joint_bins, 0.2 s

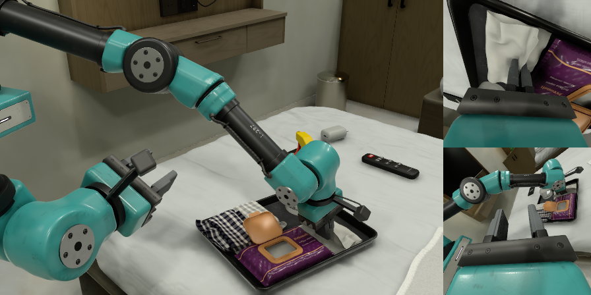R joints 4 63 108 -92 -70 -141, 641 3 836, 8 100 0, 86 -7 -50, 40. L joints 13 94 34 -43 45 168, 821 388 528, 13 20 -97, -44 -87 -24, 2. Camera 999 -498 1170, -40 81 -44, 90 43 -2

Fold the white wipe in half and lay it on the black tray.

128 128 128 128 128 128 108 128 127 129 129 128 129 0
